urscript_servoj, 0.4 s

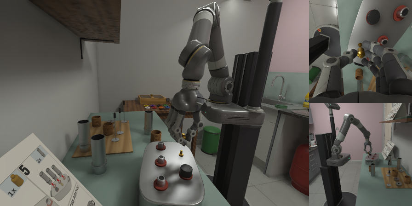R joints -26 23 37 111 -36 59 38, 343 407 179, 4 0 -100, 94 33 4, 19, tips 0 -21 176, 30 13 177, 0 22 179, -30 15 177. Torso joints 743. Base. Camera 446 896 419, 2 -97 -24, -100 -3 4
servoj([-0.4478, 0.4030, 0.6379, 1.9398, -0.6333, 1.0349, 0.6613])
rq_move(223)
set_thumb([0.000, -0.021, 0.176])
set_index([0.030, 0.013, 0.177])
set_middle([0.000, 0.022, 0.179])
set_ring([-0.030, 0.015, 0.177])
set_torso([0.743])
set_base([0.000, 0.000, 0.0000])

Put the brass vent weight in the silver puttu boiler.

servoj([-0.4547, 0.4182, 0.6306, 1.9474, -0.6376, 1.0096, 0.6789])
rq_move(247)
set_thumb([0.000, -0.019, 0.175])
set_index([0.030, 0.015, 0.178])
set_middle([0.000, 0.016, 0.177])
set_ring([-0.030, 0.017, 0.177])
